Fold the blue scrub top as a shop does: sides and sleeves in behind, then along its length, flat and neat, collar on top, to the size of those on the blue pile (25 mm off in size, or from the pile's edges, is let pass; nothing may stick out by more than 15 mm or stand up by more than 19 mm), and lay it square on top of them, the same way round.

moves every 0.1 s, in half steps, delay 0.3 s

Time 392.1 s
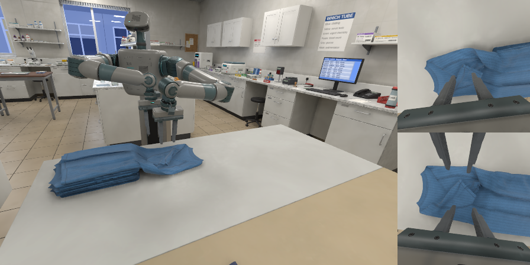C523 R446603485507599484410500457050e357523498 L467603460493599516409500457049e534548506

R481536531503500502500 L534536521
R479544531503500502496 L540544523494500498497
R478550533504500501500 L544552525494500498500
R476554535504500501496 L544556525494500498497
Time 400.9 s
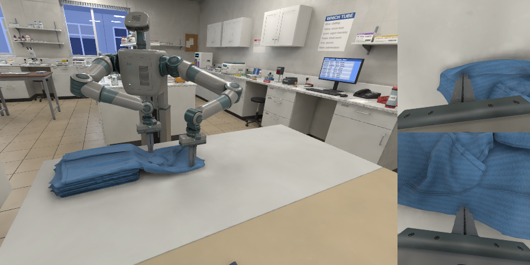C523 R436640499502600495410500457003e354546499 L498640466499600502410500457001e551553529

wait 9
R499496502500502500540 L500492500500500500540
R499486502500502500540 L500484500500500500540
R499472502498500499540 L499472502501500498540
R499460502498500499515 L496464502501500498513
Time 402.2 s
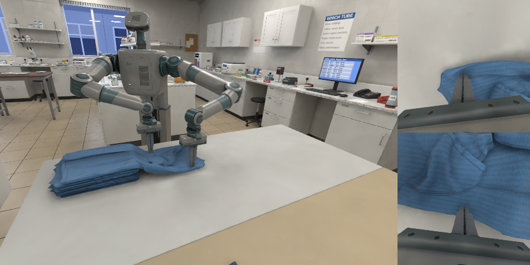C523 R436639499502600495410500457004e354546499 L498639466499600502410500457006e551553529

R499450502497500498500 L495454504
R500446500 L493450503502500501500
R501442498497500498500 L489446502505500503500
R506438495495500497500 L481442499508500503500
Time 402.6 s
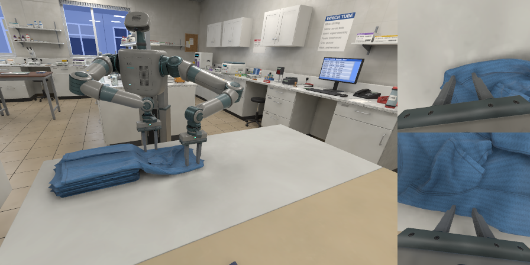C523 R436635499502600494410500457050e353544499 L498636466499600502410500457050e552552529

R510436490495500497500 L468438497509502504500
R513436485494500498500 L456436494509502504500
R517436482494500498500 L442434492509500504500
R519438479492500497500 L430434489508500503500
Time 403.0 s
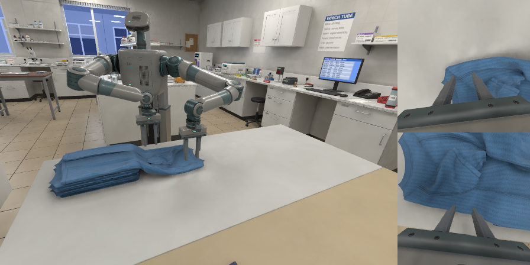C523 R437625498504600492410500457050e352536498 L496626465498600505410500457050e551550527

R522440474493500496500 L423436489508500503500
R522442471493500496500 L417438487508500503500
R522446471495500497500 L417440487507500504500
R521450473495500497500 L420446487507500504500
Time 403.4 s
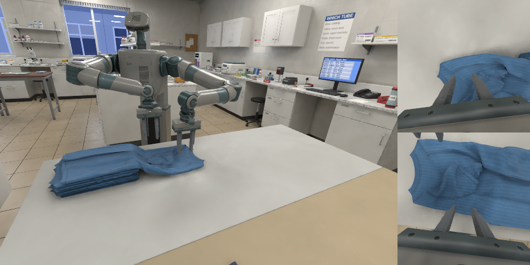C523 R440616495505599489410500457050e353531497 L487617464496599510410500457050e548550522

R519458476 L427452489505500503500
R518466481496500499500 L438460492
R511478488 L457474495503500502500
L477484499502500501500
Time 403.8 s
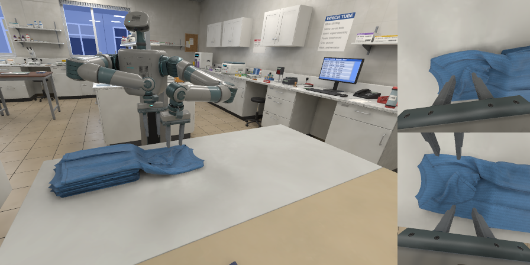C523 R444607489507599486410501457050e355525497 L473607461494599514410500457050e538550510

hold
hold
hold
hold
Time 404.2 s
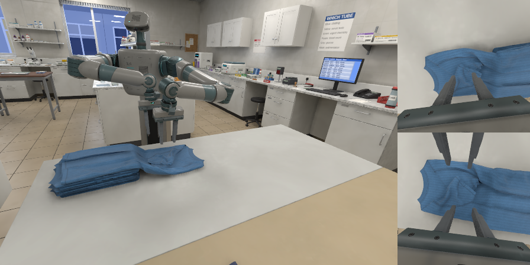C523 R445604487507599485410500457050e357523498 L468604460493599515410500457050e534550507

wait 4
R485498494498502499496
R471496485498504499500
R456496472498506499496
R448494467497508498500
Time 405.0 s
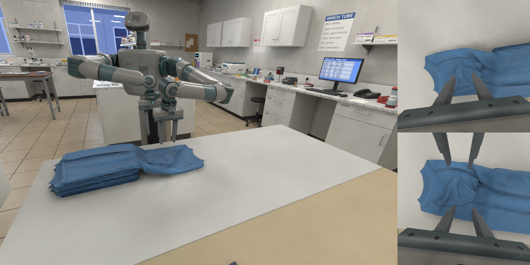C523 R445604487507599484409500458046e356523498 L467604460493599515410500457050e534550507

R440496460497510498496
R437494455497510498500
R434496448496512499496
R430496443496512499500
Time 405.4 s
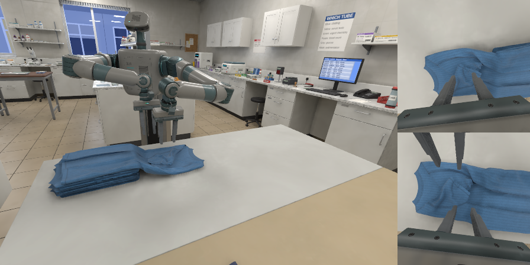C523 R438604482507598483408500461038e349523497 L467604460493599515410500457050e534550507

R427496441496514499496
R423496436495514497500
R421496432495514497496
R419498428494514498500
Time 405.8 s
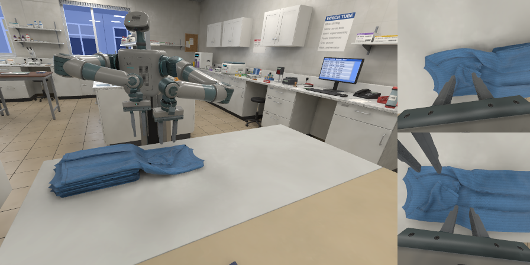C523 R427603473507598480405500468030e339522497 L467604460493599515410500457050e534550507

R421498424494516498496
R423500421493516500500
R425502415493518500496
R426504409491518499500
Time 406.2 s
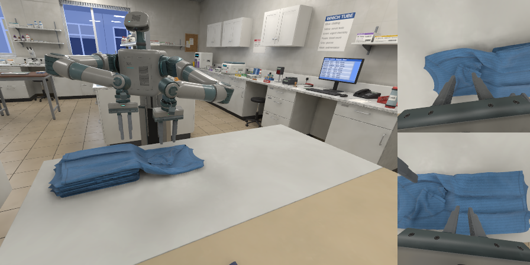C523 R414603461506597477403501475022e329522498 L467603460493599515410500457050e534550507

R428506403491518499496
R432510401491518499500
R435512400490518500496
R438516402490518500500
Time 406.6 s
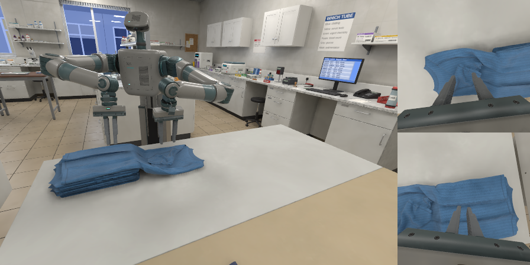C523 R403604448505596473401500484014e324523499 L468604460493599515410500457050e534550507

R443518406490516500497
R447520411491516499500
R451522416493514500500
R454522422491514499500
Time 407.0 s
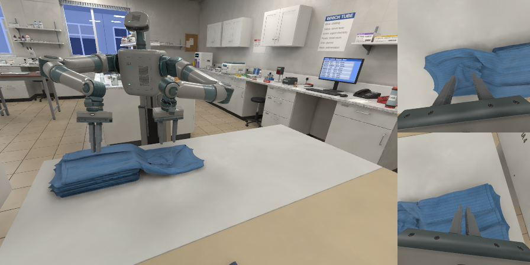C523 R393606432502595469400500494004e322526500 L467604460493599515410500457050e534550507

R457524432493514500500
R462526443493512500500
R468530451493510500500
R469536460
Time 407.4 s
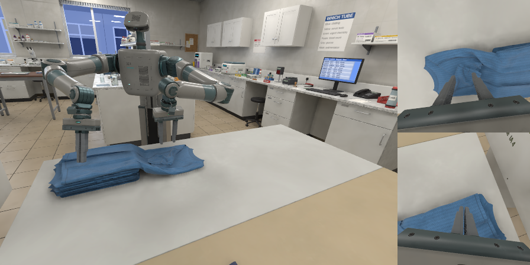C523 R385610418499594465400500502004e324530499 L467604460493599515410500457050e534550507

R475546469
R480548477
R488534485
R492518494
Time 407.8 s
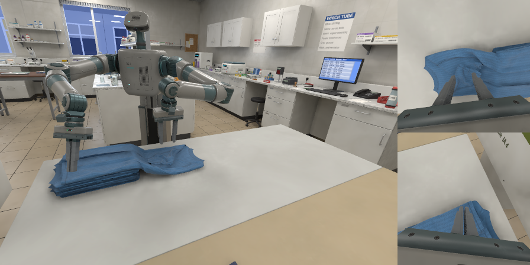C523 R379617409498593463400500508004e328535499 L468604460493599515410500457050e534550507

hold
hold
hold
hold
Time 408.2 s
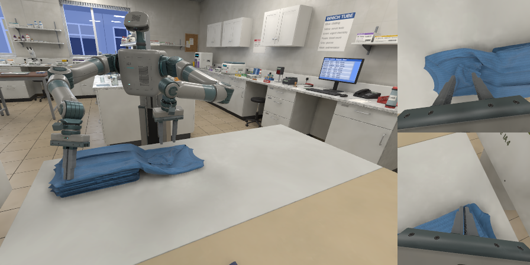C523 R378622406498593462400500508004e330539499 L468604460493599515410500457050e534550507

hold
hold
R501496503
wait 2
R499500504
R499504504
R499508504
R498510503500502500500
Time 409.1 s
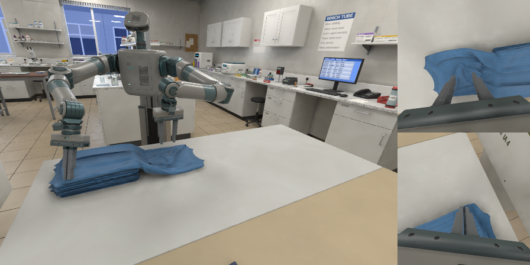C523 R378622406497593462400500508004e330539499 L467604460493599515410500457050e534550507

R498510503502502501497
R499512504
R501512503500500500506
R498498503
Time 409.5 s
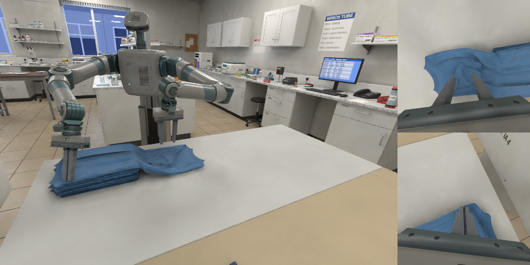C523 R378623406497593462400500508000e331540499 L467604460493599515410500457050e534550507

hold
hold
hold
R498498503
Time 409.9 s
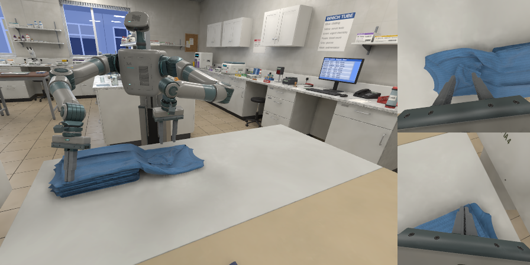C523 R378624406497593462400500508002e331540499 L468603460493599515410500457050e534550507

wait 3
R494498501
R489498502
R484500502
R480500501
R478498500
